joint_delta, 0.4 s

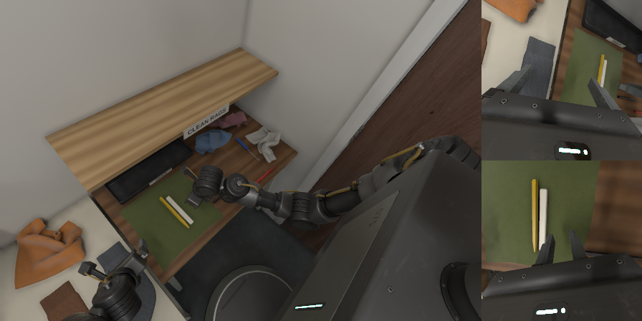R joints 16 -4 -30 90 -3 -88 16, 523 -45 70, 30 8 -95, 30 -95 1, 29. L joints 23 46 -49 116 -40 -53 107, 493 232 119, 58 -21 -79, 0 -97 26, 110. Torso joints 865. Camera 224 172 868, 30 -49 -82, -73 -67 13

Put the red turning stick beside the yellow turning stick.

R425468695583371458274503
